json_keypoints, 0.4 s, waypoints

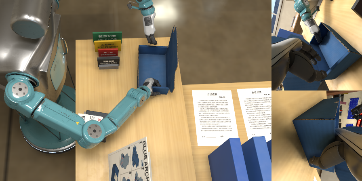R 613 -2 23, 66 6 -75, -6 100 2, 3, tips 13 35 124, 20 53 125, 5 54 125. L 556 228 140, 35 4 -94, -15 99 -1, 30, tips 15 -24 125, 22 -69 125, 4 -70 126. Base. Camera 476 -663 1453, 2 41 -91, 99 10 6
{"right": {"points": [534.2, -8.8, 113.8, 613.5, -13.7, 23.2, 612.1, 9.4, 23.7], "thumb": [13.3, 35.3, 124.5], "index": [19.6, 52.9, 125.1], "middle": [5.4, 53.8, 124.8]}, "left": {"points": [514.0, 222.9, 252.2, 552.6, 252.4, 139.6, 559.9, 202.8, 140.3], "thumb": [15.3, -24.2, 124.6], "index": [21.6, -69.1, 125.3], "middle": [3.8, -69.5, 125.7]}, "base": [0.0, 0.0, 0.000]}

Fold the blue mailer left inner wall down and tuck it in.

{"right": {"points": [504.3, -16.6, 114.8, 581.1, -22.7, 22.3, 580.6, -2.7, 22.7], "thumb": [19.5, 71.6, 106.6], "index": [19.6, 31.2, 113.7], "middle": [5.1, 43.1, 119.4]}, "left": {"points": [448.1, 248.9, 283.5, 454.5, 274.4, 163.8, 461.7, 224.9, 164.1], "thumb": [15.4, -24.6, 124.2], "index": [21.4, -68.5, 125.1], "middle": [3.8, -69.4, 125.7]}, "base": [-0.1, -0.2, 0.000]}
